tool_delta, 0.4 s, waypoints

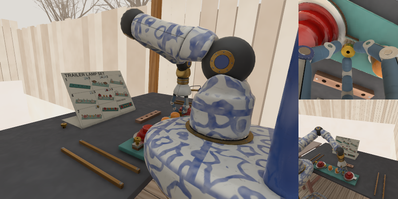R 183 252 819, 6 99 9, -65 11 -75, 24, tips 0 -21 146, 16 9 145, -20 8 146. Base. Camera 319, 1 23 97, 100 -3 0

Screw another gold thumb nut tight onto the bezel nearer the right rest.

R501500494500500438505t500498501i503502501m499503501
